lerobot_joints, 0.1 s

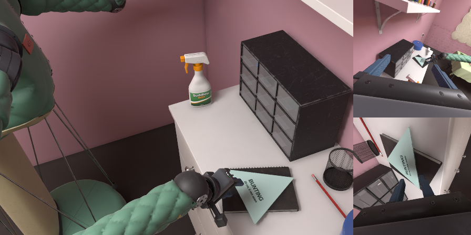R joints -48 72 32 120 72 -35 102, 597 -576 59, 67 26 -70, -72 0 -69, 38. L joints 57 31 -33 125 -104 65 8, 679 -19 479, 34 -88 -33, -93 -37 4, 110. Torso joints 725. Camera 340 -1100 902, 16 71 -69, 94 -32 -10
{"right_j1.pos": -48.3, "right_j2.pos": 71.6, "right_j3.pos": 31.6, "right_j4.pos": 120.3, "right_j5.pos": 72.0, "right_j6.pos": -34.8, "right_j7.pos": 102.3, "right_grip.pos": 34, "left_j1.pos": 57.4, "left_j2.pos": 30.7, "left_j3.pos": -33.2, "left_j4.pos": 124.6, "left_j5.pos": -104.1, "left_j6.pos": 65.4, "left_j7.pos": 8.2, "left_grip.pos": 100, "t1.pos": 725.3}

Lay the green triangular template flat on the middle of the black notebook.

{"right_j1.pos": -47.7, "right_j2.pos": 68.2, "right_j3.pos": 36.9, "right_j4.pos": 123.0, "right_j5.pos": 74.9, "right_j6.pos": -46.1, "right_j7.pos": 101.2, "right_grip.pos": 54, "left_j1.pos": 57.4, "left_j2.pos": 30.7, "left_j3.pos": -33.2, "left_j4.pos": 124.6, "left_j5.pos": -104.0, "left_j6.pos": 65.4, "left_j7.pos": 8.2, "left_grip.pos": 100, "t1.pos": 724.8}
